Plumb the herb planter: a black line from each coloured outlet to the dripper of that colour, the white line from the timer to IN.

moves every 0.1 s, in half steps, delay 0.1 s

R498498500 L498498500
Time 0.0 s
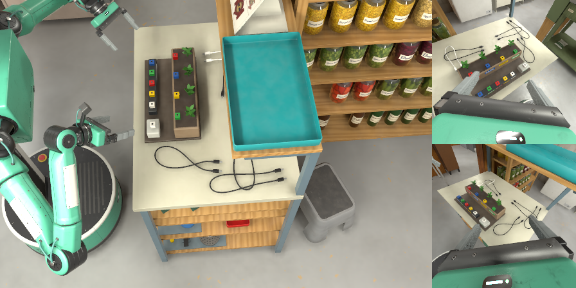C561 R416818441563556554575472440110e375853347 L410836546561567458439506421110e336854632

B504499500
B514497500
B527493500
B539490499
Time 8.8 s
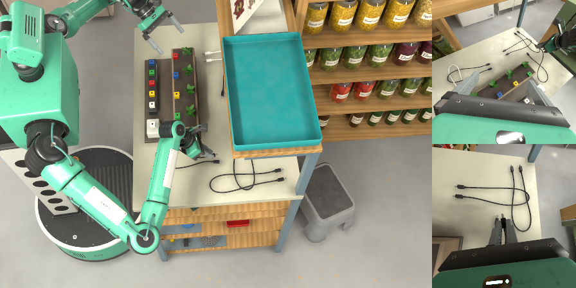C561 R486886450560580499528477407011e431863362 L453836541561567458438506422110e380854628

R475468533461438492500e525456506
R475470533459438492500
R475472533457438491500
R475472531457438489500
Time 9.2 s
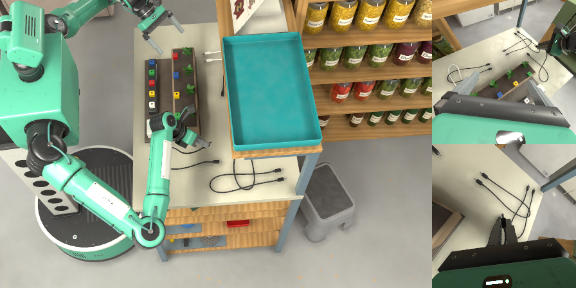C561 R481880457565576504562451439011e437854364 L453836541561567458438506422110e380854628

R475474531455438489500
R475474531455440487500
R475474531455442487500
R473476528454442485500
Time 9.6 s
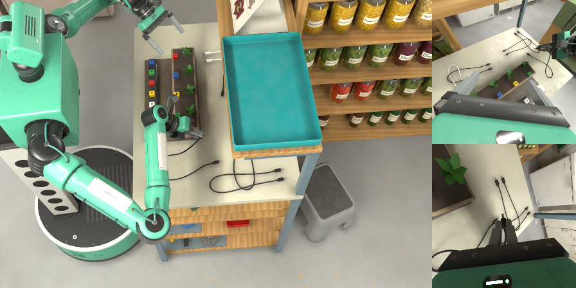C561 R476874464568573509573433491011e442846366 L453836541561567458438506422110e380854628

R471476528454442485500
R469478530452442484500
R469482532452444482500e522450528
R470484534452446480500
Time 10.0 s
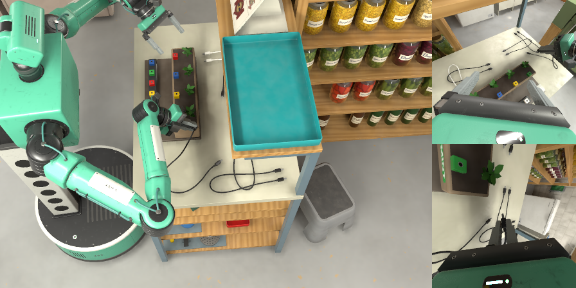C561 R470870470571569515558431544011e446836371 L453836541561567458438506422110e380854628

R470484536450446480500
R470484536450446480500
R470484538450448480500
R467484541449450478500
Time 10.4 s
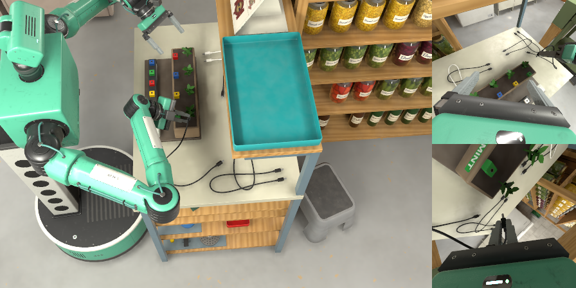C561 R464867478574564520523448582011e451826378 L453836541561567458438506422110e380854628

R465484545449450476500
R464490549451452476500
R462508551457458479500
R464526549464468484500
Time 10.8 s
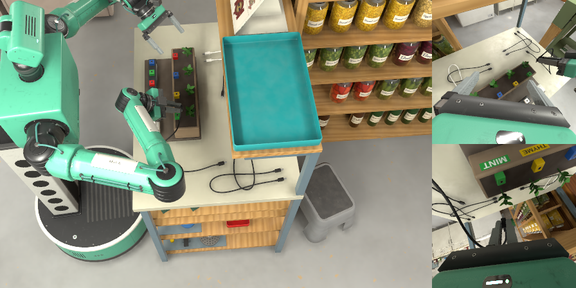C561 R457864487577559525483482597011e455814392 L453836541561567458438506422110e380854628

R475538531479482491500
R488540510
R496526499
hold
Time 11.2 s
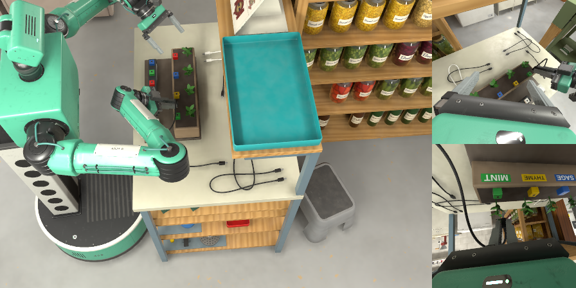C561 R452871495577558526468501595011e457814405 L453836541561567458438506422110e380854628

hold
hold
hold
R499500496
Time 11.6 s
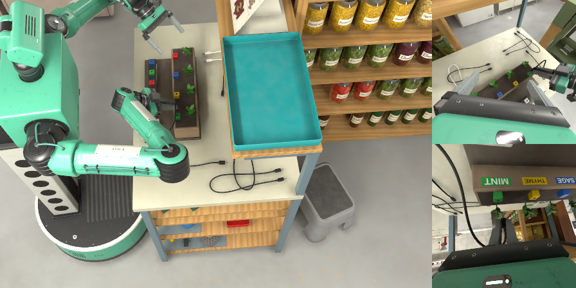C561 R452873495577558526468500595011e457815405 L453836541561567458438506422110e380854628

R499516492
R498532488500498502500
R498536490
R497530493500500502500
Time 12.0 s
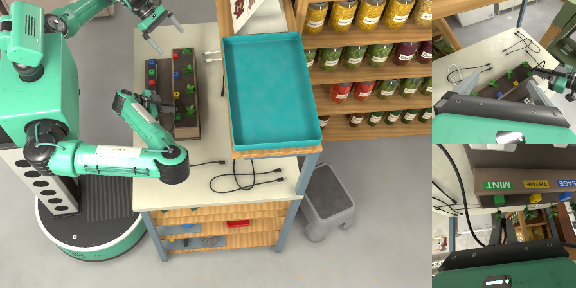C561 R452876494577558527467500594011e457817404 L453836541561567458438506422110e380854628

R498520498
R498514498
R498512498
R498512498
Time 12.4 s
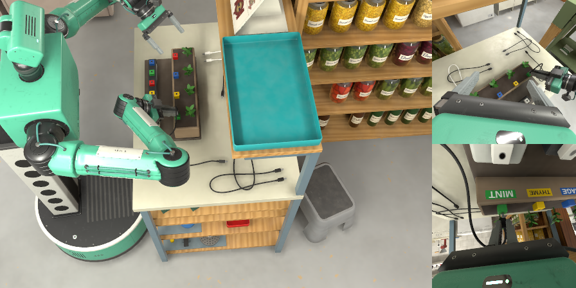C561 R452881493576559526467500595011e458821404 L453836541561567458438506422110e380854628

hold
R500506498
hold
hold
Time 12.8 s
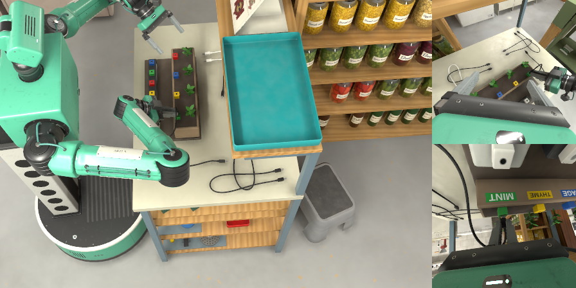C561 R452883493577558527467500594011e458822404 L453836541561567458438506422110e380854628

hold
R500510498497500504500
R500516498497500508500
R500524498496500512500
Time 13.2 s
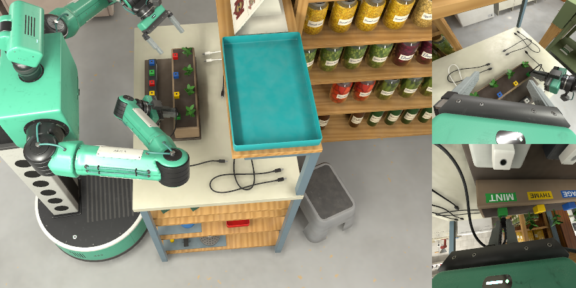C561 R452883493576559526467500595011e458822404 L453836541561567458438506422110e380854628

R500526500496500514500
R500524498497500508500
R498524498498498498500
R498524498501498492500
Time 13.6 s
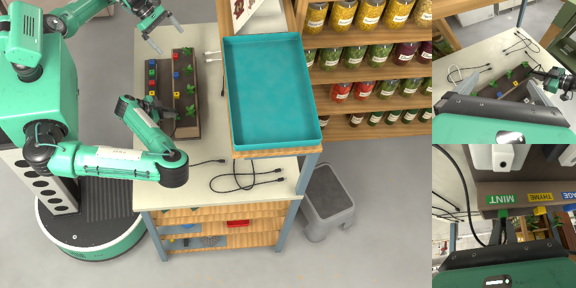C561 R452884493575561526468500595011e458822404 L453836541561567458438507422110e380854628

R498522498501500492500
R496514497500500502500
R496506497496498510500
R498500500
